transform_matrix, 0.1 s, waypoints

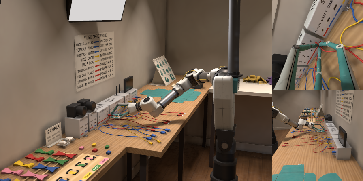R 790 -300 45, 93 -5 -37, -37 2 -93, 7, tips 0 -6 199, 11 6 199, -3 11 200. Base. Camera -145 1704 717, 35 -91 -22, -93 -36 0
matrix: -0.058 -0.367 0.928 0.790 -0.998 0.025 -0.052 -0.300 -0.004 -0.930 -0.368 0.045; gripper: 0.007; thumb: 0.000 -0.006 0.199; index: 0.011 0.006 0.199; middle: -0.003 0.011 0.200
base: 0.000 0.000 0.000

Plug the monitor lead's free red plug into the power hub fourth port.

matrix: -0.058 -0.365 0.929 0.792 -0.998 0.024 -0.053 -0.299 -0.003 -0.931 -0.366 0.045; gripper: 0.000; thumb: 0.000 -0.003 0.198; index: 0.000 -0.004 0.197; middle: 0.004 -0.006 0.196
